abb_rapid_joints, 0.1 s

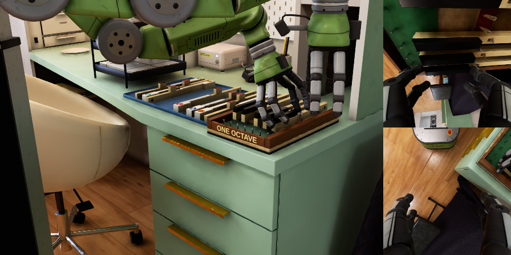R joints -32 29 41 37 128 137 70, 553 94 176, 0 0 -100, 0 100 0, 126, tips 18 -74 147, 18 74 147, -18 74 147, -18 -74 147. L joints 27 -23 51 75 53 -102 -122, 505 311 69, 43 -18 -88, 59 80 12, 87, tips 19 51 146, 18 -53 146, -18 -43 147, -18 43 147. Torso joints 687. Base. Camera 472 -701 407, -19 92 -35, 98 19 -3
T_ROB_R: MoveAbsJ [-31.6,29.0,41.4,36.8,128.5,136.6,70.2], vmax, fine, tool0;
T_ROB_R: g_MoveTo 126.1;
T_ROB_R: Set_thumb [18.4,-73.8,146.7];
T_ROB_R: Set_index [18.4,73.6,146.7];
T_ROB_R: Set_middle [-18.4,73.6,146.7];
T_ROB_R: Set_ring [-18.4,-73.6,146.7];
T_ROB_L: MoveAbsJ [26.8,-22.6,51.0,74.8,52.8,-102.2,-121.7], vmax, fine, tool0;
T_ROB_L: g_MoveTo 87.4;
T_ROB_L: Set_thumb [18.7,50.6,146.4];
T_ROB_L: Set_index [18.4,-52.8,145.9];
T_ROB_L: Set_middle [-18.4,-42.9,146.6];
T_ROB_L: Set_ring [-18.4,43.0,146.6];
Set_torso [687.2];
Set_base [0.0,0.0,0.0];

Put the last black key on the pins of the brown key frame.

T_ROB_L: g_MoveTo 91.6;
T_ROB_L: Set_thumb [18.7,53.6,146.4];
T_ROB_L: Set_index [18.4,-54.2,145.9];
T_ROB_L: Set_middle [-18.4,-46.3,146.5];
T_ROB_L: Set_ring [-18.4,46.4,146.6];
Set_base [0.0,0.2,0.0];
